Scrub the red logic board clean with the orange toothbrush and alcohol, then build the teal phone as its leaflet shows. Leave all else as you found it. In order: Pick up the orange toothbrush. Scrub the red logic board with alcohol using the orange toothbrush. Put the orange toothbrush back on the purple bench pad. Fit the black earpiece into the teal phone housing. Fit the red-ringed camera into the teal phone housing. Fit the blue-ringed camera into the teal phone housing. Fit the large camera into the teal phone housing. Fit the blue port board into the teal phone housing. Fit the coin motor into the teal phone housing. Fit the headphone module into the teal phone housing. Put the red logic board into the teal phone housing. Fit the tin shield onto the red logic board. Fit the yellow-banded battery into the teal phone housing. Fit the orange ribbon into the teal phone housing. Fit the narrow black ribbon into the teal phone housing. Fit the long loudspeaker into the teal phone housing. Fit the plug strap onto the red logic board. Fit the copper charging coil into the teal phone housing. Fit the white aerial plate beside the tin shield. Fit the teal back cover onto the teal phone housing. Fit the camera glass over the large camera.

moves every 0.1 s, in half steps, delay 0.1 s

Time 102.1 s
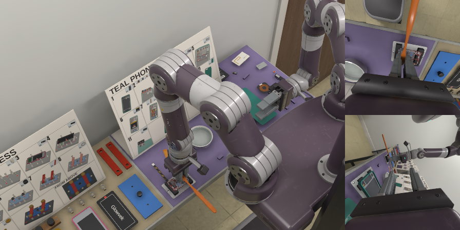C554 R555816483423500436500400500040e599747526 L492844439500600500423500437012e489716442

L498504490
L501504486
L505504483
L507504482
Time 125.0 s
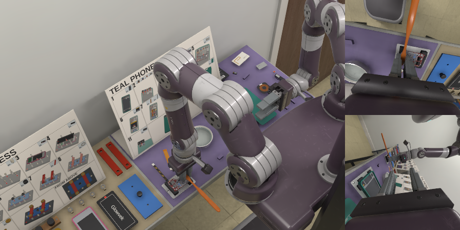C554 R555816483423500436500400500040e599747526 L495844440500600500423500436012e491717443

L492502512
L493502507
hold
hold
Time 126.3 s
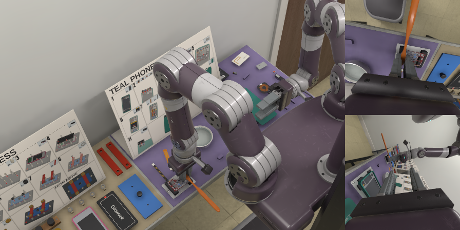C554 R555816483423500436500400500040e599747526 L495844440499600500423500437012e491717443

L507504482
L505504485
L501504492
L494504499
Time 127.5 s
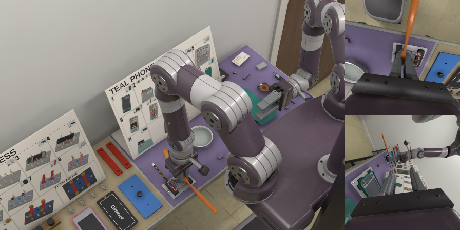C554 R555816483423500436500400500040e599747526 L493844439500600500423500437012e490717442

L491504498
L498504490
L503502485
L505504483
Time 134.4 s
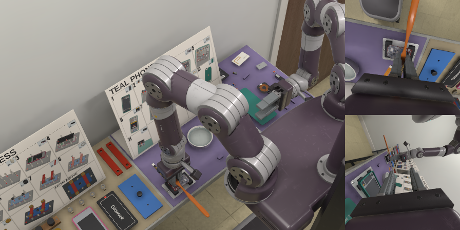C554 R555816483423500436500400500040e599747526 L487844436499600500423500437012e486717437

L516504489
L518504488
L517504491
L517504491
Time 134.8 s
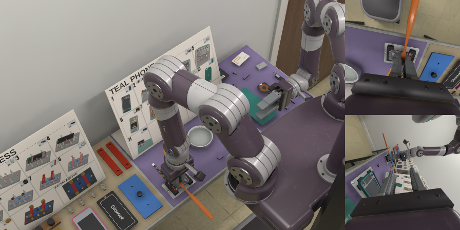C554 R555816483423500436500400500040e599747526 L490844434499600500423500437012e486717437

L515504491
L508504499
L503504507
L500504512
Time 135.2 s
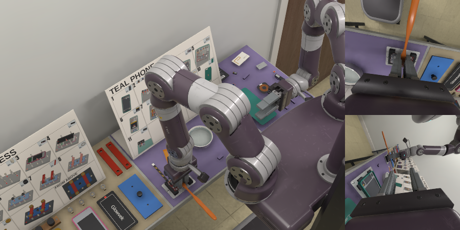C554 R555816483423500436500400500040e599747526 L492844433499600500423500436012e487717437

L496504513
L494504513
L495504515
L495504515
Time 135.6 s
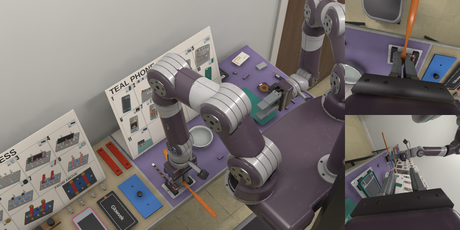C554 R555816483423500436500400500040e599747526 L492844436500600500423500436012e488717439

L494504513
L496504513
L496504513
L501504506
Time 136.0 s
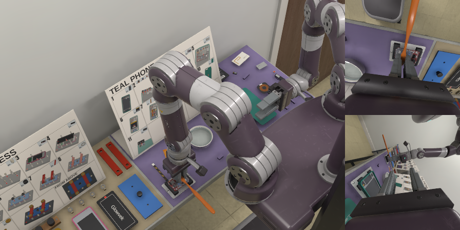C554 R555816483423500436500400500040e599747526 L491844439500600500423500436012e489717441

L508504499
L513504494
L515504491
L516504489
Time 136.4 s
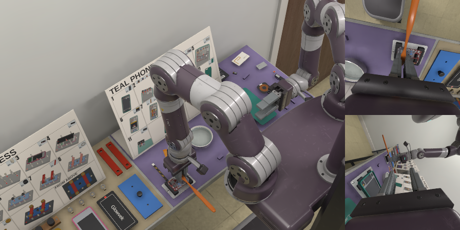C554 R555816483423500436500400500040e599747526 L492844440499600500423499437012e490717442

L516504487
L514504487
L512504490
L514504489
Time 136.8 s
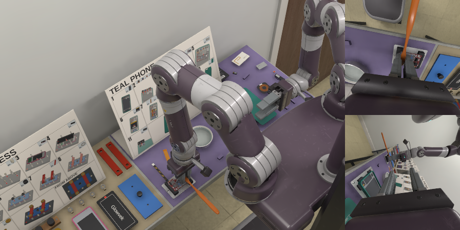C554 R555816483423500436500400500040e599747526 L494844438499600500423500436012e490717442

L514504489
L507504497
L501504504
L496504509
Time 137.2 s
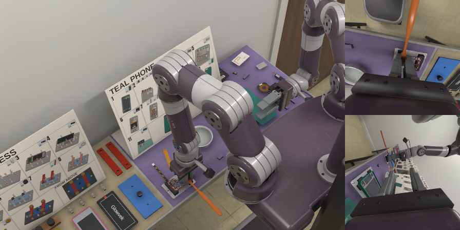C554 R555816483423500436500400500040e599747526 L496844437499600500423499436012e491717442

L492504514
L492504514
L492504512
L492504512
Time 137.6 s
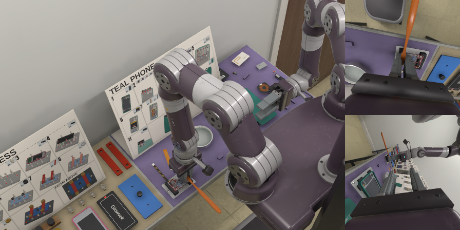C554 R555816483423500436500400500040e599747526 L496844439500600500423500436012e492717443

L490504512
L490504512
L492504510
hold
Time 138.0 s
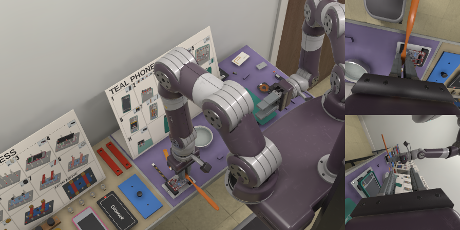C554 R555816483423500436500400500040e599747526 L494844442500600500423500436012e492717444

L496504503
hold
hold
L498494500
L498484500
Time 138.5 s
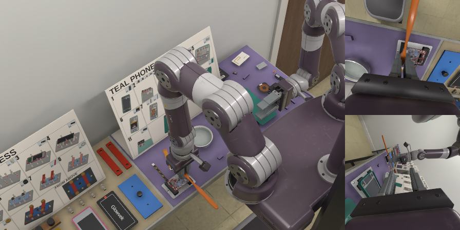C554 R555816483423500436500400500040e599747526 L494844442500600499423500436012e492717444

L500476498
L502478498
L502486498
hold
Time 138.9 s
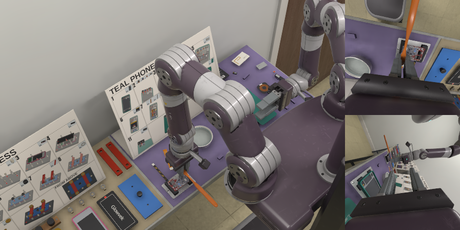C554 R555816483423500436500400500040e599747526 L493840443500600500423500436012e493713443

hold
hold
L496478503502500502500
L489454508507500507500
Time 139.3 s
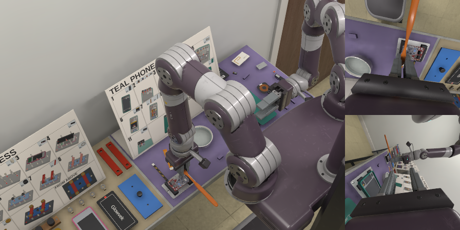C554 R555816483423500436500400500040e599747526 L493840442500600500423500436012e493712442

L468436526520498519500
L446428549533498533500
L433430567546498540500
L433434580556498538500
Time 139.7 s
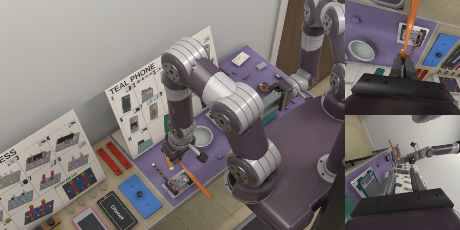C554 R555816483423500436500400500040e599747526 L486827449486598514423498436012e498701437

L454438592570500524500
L482442601581504507500
L510452598585510486500
L530460584582516471500
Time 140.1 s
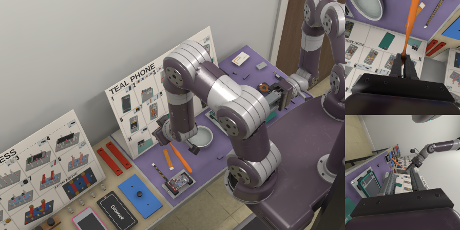C554 R555816483423500436500400500040e599747526 L476815468469576556423515437012e498701432

L549468566575522456500
R497498496 L562478548565530445500
R485500484 L572490527554538439500
R470500471 L577500510541544435500
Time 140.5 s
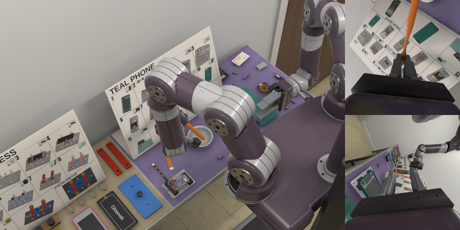C554 R555816483423500436499400500040e599747526 L485808484497541591429564469012e486715431

R449498455 L580510491524552432500
R432498441 L579518475510558433500e454586506
R427500436 L576528457499560437500e460582514
R430500440 L572534448487562443500
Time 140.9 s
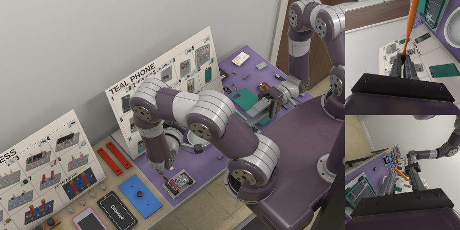C554 R544816474424500436500400500040e585748521 L502809484543512589465594504012e475733432

R447498453 L556530451484554458500
R467498467 L539524460485540474500
R487498484 L522514478490522488500
hold
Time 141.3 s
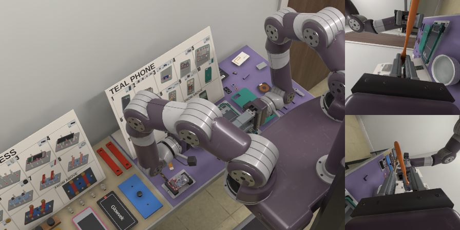C554 R532816464424500436500400500040e569749512 L513815474575500566498600502012e471746434

L504502499
hold
hold
hold
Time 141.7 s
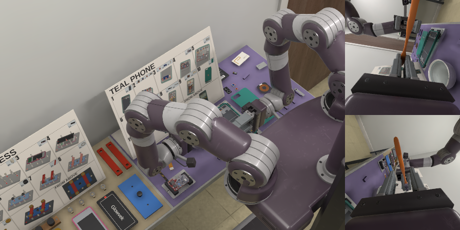C554 R531816463423500436500400500040e568749511 L514816474577500564500600500012e471747435

hold
hold
R504498501 L504498501
hold
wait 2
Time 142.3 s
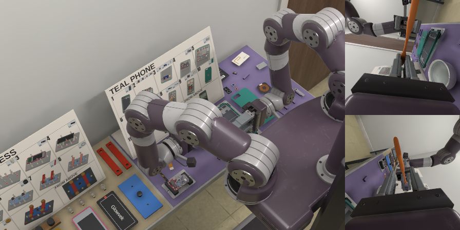C554 R532816464423500436500400500040e569749511 L515816474577500564500600500012e472747435

R496500489500502502493
R488500478
R480500471500500500493
R478500469
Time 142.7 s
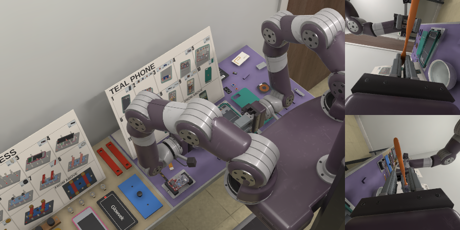C554 R530816461423500437501400500033e566749509 L515816474577500564500600500012e471747435

R481500475
R487500484
R495498493
hold
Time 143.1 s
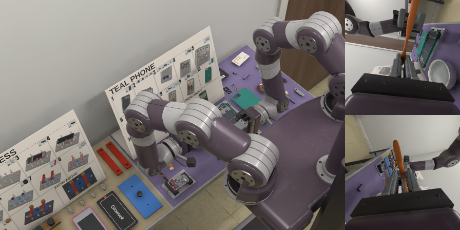C554 R525817456423500436500400500026e560749503 L514816474577500564500600500012e471747435

R502498500
R502498500500500500492
hold
R502500500500500502492
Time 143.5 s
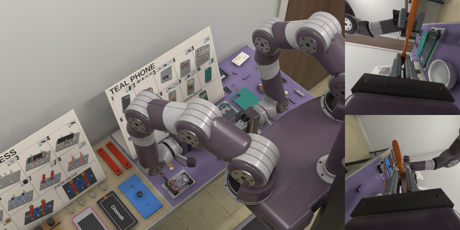C554 R525816456423500436500400500018e560749503 L515816474577500564500600500012e471747435

hold
R502498500500500500495
hold
hold
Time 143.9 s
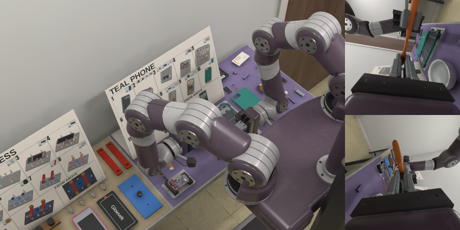C554 R525816456423500436501400500012e560750503 L514816474577500564500600500012e471747435

hold
R502500500500500500495 L502498500500500500518
hold
hold
hold
